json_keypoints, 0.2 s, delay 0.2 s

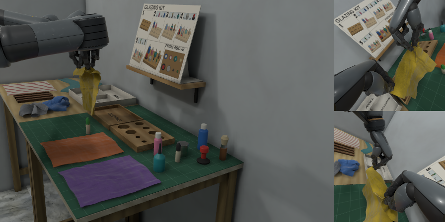R 530 163 280, 5 6 -100, 70 71 8, 0, tips 15 38 123, 24 52 125, 6 50 124, -14 43 57. L 534 304 257, 7 -3 -100, -90 43 -8, 0, tips 16 -45 123, 24 -51 125, 6 -46 123, -14 -43 56. Base. Camera 49 -1109 531, 55 77 -32, 82 -57 5
{"right": {"points": [523.6, 155.9, 399.4, 522.8, 155.5, 279.0, 536.8, 169.7, 280.5], "thumb": [15.4, 38.1, 122.7], "index": [23.9, 51.8, 125.1], "middle": [5.6, 49.6, 124.2], "ring": [-13.6, 42.9, 56.6]}, "left": {"points": [526.0, 307.5, 376.6, 525.4, 308.0, 256.2, 543.4, 299.4, 257.7], "thumb": [15.9, -44.8, 123.3], "index": [23.8, -50.6, 125.0], "middle": [5.6, -45.8, 123.5], "ring": [-13.5, -42.6, 56.2]}, "base": [0.0, 0.0, 0.000]}

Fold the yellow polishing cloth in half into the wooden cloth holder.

{"right": {"points": [524.8, 155.1, 408.4, 524.0, 154.7, 288.0, 538.1, 168.7, 289.5], "thumb": [22.4, 74.6, 103.4], "index": [21.9, 29.8, 114.1], "middle": [5.6, 30.6, 112.1], "ring": [-13.5, 42.9, 56.5]}, "left": {"points": [525.3, 307.9, 385.8, 525.6, 307.9, 265.4, 543.6, 299.5, 267.1], "thumb": [23.4, -82.4, 101.2], "index": [21.8, -27.9, 113.9], "middle": [5.6, -29.2, 112.0], "ring": [-13.3, -41.9, 56.7]}}
